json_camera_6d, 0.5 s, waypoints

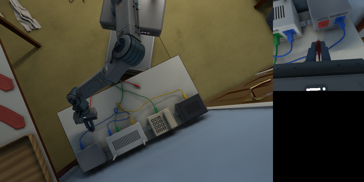R -242 201 1004, 18 79 58, -97 24 -4, 11. Camera 1938, 0 -12 -99
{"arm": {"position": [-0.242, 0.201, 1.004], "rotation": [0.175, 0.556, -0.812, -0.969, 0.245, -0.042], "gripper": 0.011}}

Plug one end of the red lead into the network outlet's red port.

{"arm": {"position": [-0.261, 0.245, 1.016], "rotation": [0.296, 0.514, -0.805, -0.904, 0.423, -0.062], "gripper": 0.000}}
